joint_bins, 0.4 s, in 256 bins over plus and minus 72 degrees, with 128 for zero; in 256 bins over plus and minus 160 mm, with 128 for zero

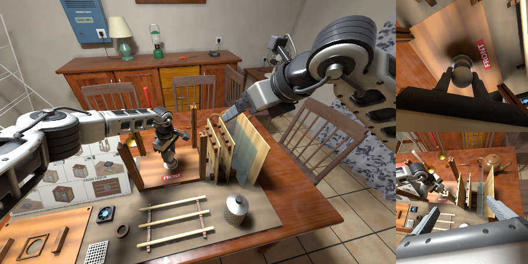R joints 67 39 -46 123 -117 96 38, 460 -104 395, 53 31 -79, 50 -87 0, 110. L joints 77 18 -104 55 -90 68 -75, 553 149 96, 0 0 -100, -92 39 0, 44. Torso joints 486. Base. Camera 124 4 608, 76 4 -65, 5 -100 0

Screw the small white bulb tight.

128 128 128 128 128 128 128 255 128 128 129 128 127 128 44 94 128 128 128 128
